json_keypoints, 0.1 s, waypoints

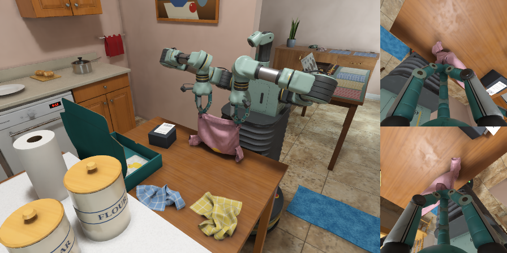R 396 -136 237, 1 1 -100, -97 -26 -1, 0, tips 0 -7 147, 6 0 147, -8 6 148. L 393 55 238, 0 0 -100, 97 -26 0, 0, tips 0 5 147, 6 -5 147, -8 -5 147. Base. Camera 1211 426 710, -68 -54 -50, -61 79 -1
{"right": {"points": [395.2, -136.9, 357.2, 405.5, -133.5, 237.3, 386.2, -138.7, 237.1], "thumb": [0.0, -7.1, 147.1], "index": [5.6, 0.3, 146.6], "middle": [-8.2, 5.6, 148.0]}, "left": {"points": [392.8, 54.6, 358.1, 402.9, 52.1, 238.1, 383.6, 57.3, 238.0], "thumb": [0.0, 4.9, 146.9], "index": [6.3, -4.7, 147.0], "middle": [-8.2, -4.6, 146.7]}, "base": [0.0, 0.0, 0.000]}

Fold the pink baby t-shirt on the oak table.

{"right": {"points": [372.9, -136.8, 388.0, 404.9, -127.2, 268.0, 340.1, -145.4, 268.1], "thumb": [0.0, 24.2, 123.7], "index": [-30.1, -17.4, 111.4], "middle": [30.8, -17.4, 110.4]}, "left": {"points": [368.8, 54.3, 389.0, 400.2, 46.0, 269.0, 337.6, 62.8, 269.0], "thumb": [0.0, -26.0, 123.6], "index": [-28.5, 16.6, 111.8], "middle": [27.9, 16.1, 112.8]}, "base": [-0.2, 0.0, 0.000]}
